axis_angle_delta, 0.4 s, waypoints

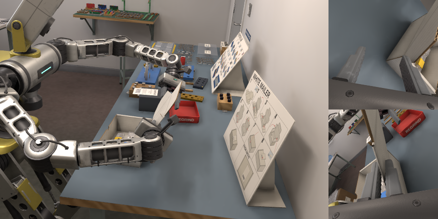R 544 -113 152, -10 98 -18, 88 0 -48, 8. L 561 154 116, 7 -80 -60, -81 -40 43, 57. Base. Camera 682 -1093 677, -10 90 -43, 99 15 7

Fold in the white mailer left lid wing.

right position: -0.1 0.0 0.0; rotation: -0.85 0.26 -0.46 0.5
left position: -3.4 -2.6 1.8; rotation: -0.46 -0.03 -0.89 9.7; gripper: 7.0
base: 0.0 0.0 0.0
